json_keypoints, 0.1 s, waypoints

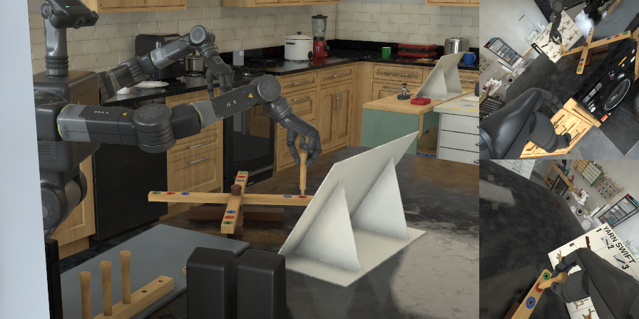R 699 -109 167, 2 0 -100, 99 16 2, 8, tips 15 35 124, 23 57 124, 6 60 125, -10 43 55, -22 42 51. L 407 404 250, 0 -1 -100, -71 71 -1, 49, tips 15 -15 124, 24 -79 125, 7 -79 126, -10 -40 66, -21 -39 59. Camera 685 -1854 625, -9 96 -25, 100 9 1
{"right": {"points": [696.1, -108.2, 287.1, 684.9, -110.8, 166.8, 712.5, -106.3, 167.4], "thumb": [15.4, 35.4, 124.0], "index": [23.4, 57.0, 124.5], "middle": [6.0, 59.7, 125.1], "ring": [-10.0, 43.4, 55.5], "little": [-21.9, 41.7, 50.7]}, "left": {"points": [406.5, 404.8, 369.7, 382.0, 428.4, 249.4, 431.2, 379.3, 249.9], "thumb": [15.0, -14.6, 124.3], "index": [23.8, -79.0, 125.2], "middle": [6.5, -79.2, 125.5], "ring": [-9.6, -40.2, 65.9], "little": [-21.4, -38.9, 59.3]}}

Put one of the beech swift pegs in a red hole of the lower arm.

{"right": {"points": [696.0, -108.2, 277.1, 688.8, -110.1, 156.9, 708.6, -106.9, 157.3], "thumb": [15.3, 44.2, 121.3], "index": [23.2, 55.8, 123.7], "middle": [5.8, 53.8, 122.4], "ring": [-10.0, 42.9, 55.6], "little": [-21.1, 40.8, 51.5]}, "left": {"points": [405.8, 405.0, 369.8, 381.0, 429.1, 249.6, 431.1, 379.2, 250.0], "thumb": [15.1, -14.0, 124.3], "index": [23.7, -80.1, 125.2], "ring": [-9.6, -40.2, 65.7], "little": [-21.2, -38.8, 59.3]}}
